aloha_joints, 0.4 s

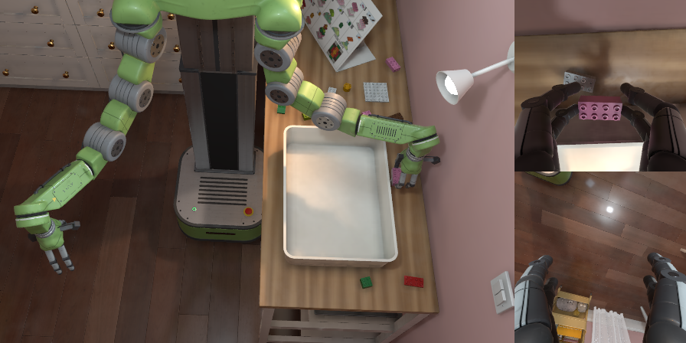R joints 25 35 21 52 127 139 81, 587 -436 158, 0 0 -100, 94 35 0, 126, tips 18 -74 147, 18 74 147, -18 74 147, -18 -74 147. L joints 71 11 44 45 136 125 -119, 242 672 87, 0 1 -100, 100 -6 0, 53, tips 18 35 147, 18 -34 146, -18 -37 147, -18 37 146. Torso joints 721. Base. Camera 1098 150 1648, -48 0 -88, -4 100 3
[1.248, 0.199, 0.770, 0.792, 2.379, 2.184, -2.070, 0.42, 0.018, 0.035, 0.147, 0.018, -0.034, 0.146, -0.018, -0.037, 0.147, -0.018, 0.037, 0.146, 0.443, 0.616, 0.369, 0.909, 2.217, 2.424, 1.416, 1.00, 0.018, -0.074, 0.147, 0.018, 0.074, 0.147, -0.018, 0.074, 0.147, -0.018, -0.074, 0.147, 0.721, 0.000, 0.000, 0.000]

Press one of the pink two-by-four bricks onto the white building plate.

[1.415, 0.122, 0.810, 0.859, 2.330, 2.250, -1.914, 0.42, 0.018, 0.035, 0.147, 0.018, -0.035, 0.146, -0.018, -0.020, 0.144, -0.018, 0.020, 0.143, 0.443, 0.619, 0.367, 0.907, 2.219, 2.422, 1.418, 1.00, 0.018, -0.074, 0.147, 0.018, 0.074, 0.147, -0.018, 0.074, 0.147, -0.018, -0.074, 0.147, 0.721, 0.000, 0.000, 0.000]
